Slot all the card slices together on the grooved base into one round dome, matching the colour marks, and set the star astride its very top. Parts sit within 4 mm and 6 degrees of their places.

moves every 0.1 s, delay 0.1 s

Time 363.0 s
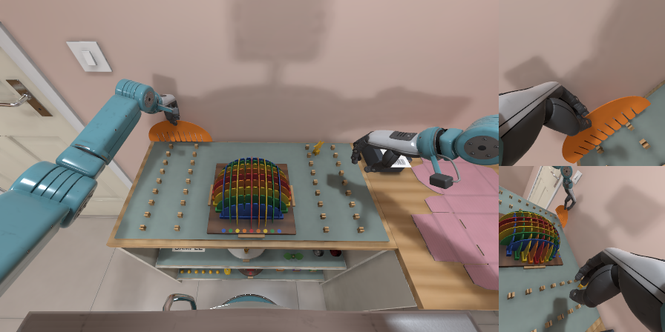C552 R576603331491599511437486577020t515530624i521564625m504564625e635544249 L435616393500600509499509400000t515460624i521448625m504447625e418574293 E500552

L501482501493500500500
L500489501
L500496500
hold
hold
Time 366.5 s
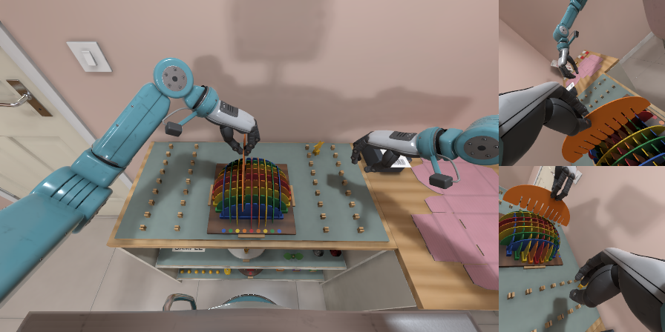C552 R576603331491599511437486577020t515530624i521564625m504564625e635544249 L498594335512599500401512500000t515460624i521448625m504447625e423579292 E500552

L500519499
L499519500
L500519500
L500518500
L500519500
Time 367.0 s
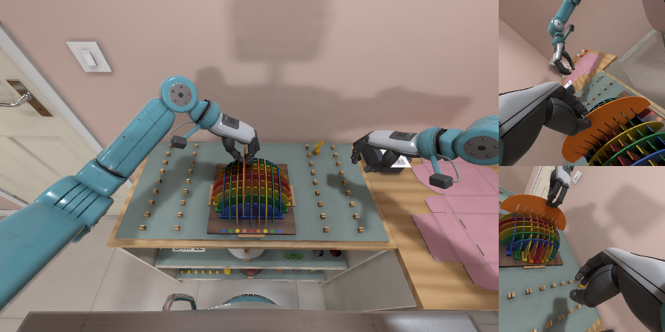C552 R576603331491599511438486577020t515530624i521564625m504564625e635544249 L498603335512599500401512500000t515460624i521448625m504447625e423583289 E500552

L500519501
L500519500
L500518500
L500516500
L500515500
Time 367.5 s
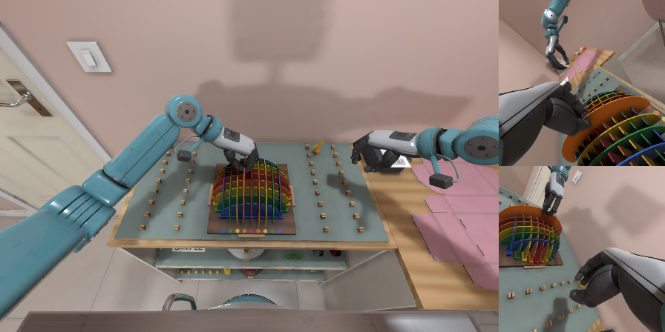C552 R576603331491599511438486577020t515530624i521564625m504564625e635544249 L498613335512599500401512500000t515460624i521448625m504447625e423586286 E500552

L500509500t500492497i499507497m501503499
hold
L500500500
hold
R499501502500500499500t500497500i500502500m500502500 Lt500493498i500504498m500502499
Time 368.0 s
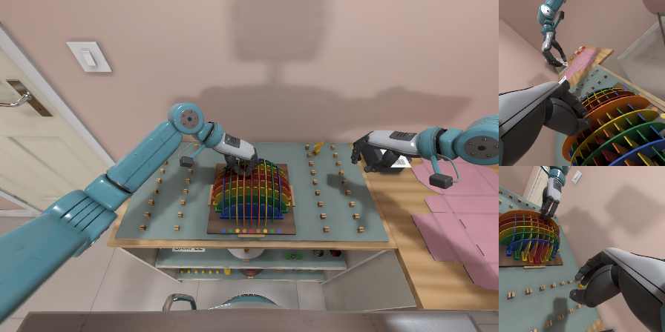C552 R576603331491599511438486577020t515530624i521564625m504564625e635544249 L498617335512599500401512500000t515461624i521448625m505447625e424588285 E500552

R496505514500501497500t500496500i500504500m500504500 Lt500498500i500501500m500501500
R493511527500502495500t500496500 Lt500501500i500499500m500499500
R489516540501504494500 Lt500501500i500499500m500498500
R487519547501505492500 Lt500502500i500498500m500498500
R486520550501505491500 L500498500t500502500i500498500m500497500
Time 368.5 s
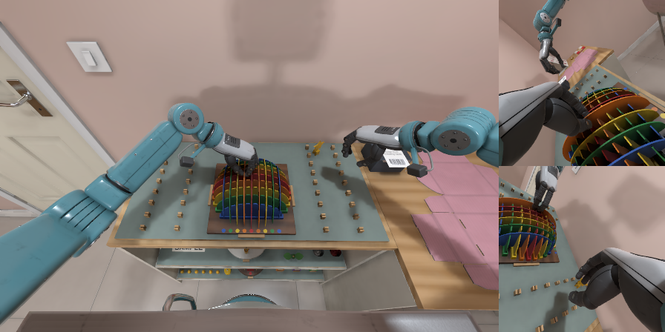C552 R573607342497599511439489579027t515526624i521568625m504568626e631547260 L498617335512599500401512500001t515462624i521447625m504446625e424588285 E500552

R486520550501505491500 L499495500500499499500t500506500i500493500m500493500
R487520550502505491500 L494488500500498499500t500507500i500491500m500491500
R487520550502505491500 L487483500499496500500i500492500
R487521549502505492500 L473484501500491500500
R489523545502504492500e454509534 L461488503500486500500i500498500
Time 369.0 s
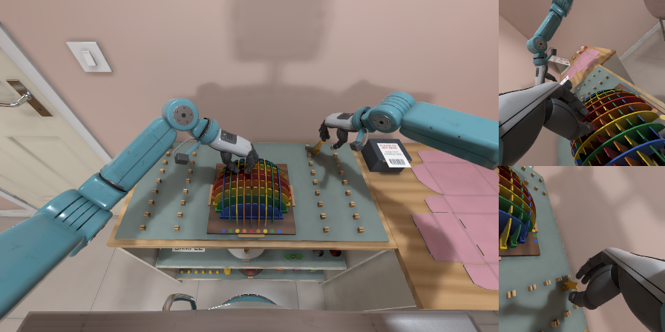C552 R567618368514598512445498584028t515526624i521568625m504568626e613556284 L495612335513599500401513497016t514469624i521438625m504437625e421587285 E500552

R495525531501503494500 L454492502500484500500t501501500
R500523518 L453494503500483500500
R503516507 L454495502500483500500
L454495502500483500500
L453495502500483500500
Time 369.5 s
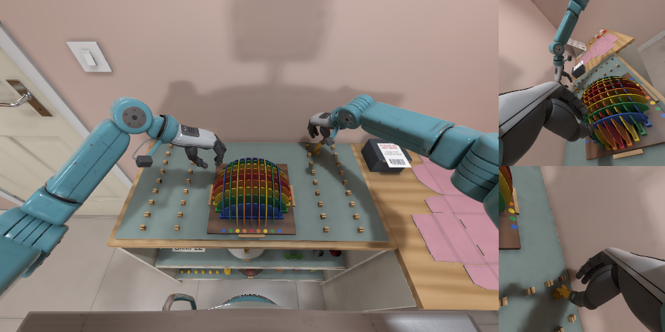C552 R565629382522597512449501586028t515526624i521568625m504568626e596561294 L472608337512599504406513469019t515470624i521436625m504436625e404587275 E500552

R500500500 L453495503500483500500
L454495503500483500500
L454495503500483500500
L454495503500483500500
L456495503500483500500
